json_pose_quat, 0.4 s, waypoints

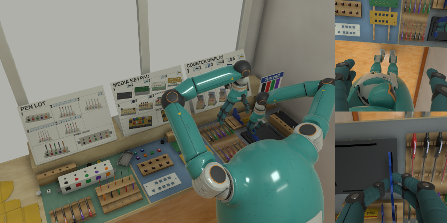R 419 -333 85, 6 -1 -100, 1 100 -1, 0, tips 0 -8 144, 12 7 146, -12 7 146. L 298 -57 392, 0 0 -100, 0 -100 0, 126, tips 0 75 145, 12 -74 147, -12 -74 147. Base. Camera -497 682 1259, 69 -36 -63, -46 -89 0
{"right": {"position": [0.419, -0.333, 0.085], "rotation": [0.029, 0.007, 1.000, -0.004], "gripper": 0.000, "thumb": [0.000, -0.008, 0.144], "index": [0.012, 0.007, 0.146], "middle": [-0.012, 0.007, 0.146]}, "left": {"position": [0.298, -0.057, 0.392], "rotation": [0.000, 1.000, 0.001, 0.001], "gripper": 0.126, "thumb": [0.000, 0.075, 0.145], "index": [0.012, -0.074, 0.147], "middle": [-0.012, -0.074, 0.147]}, "base": [0.000, 0.000, 0.000]}

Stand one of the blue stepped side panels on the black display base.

{"right": {"position": [0.417, -0.333, 0.073], "rotation": [0.025, 0.006, 1.000, -0.003], "thumb": [0.000, 0.012, 0.133], "index": [0.012, -0.008, 0.138], "middle": [-0.012, -0.008, 0.138]}, "left": {"position": [0.299, -0.057, 0.392]}}
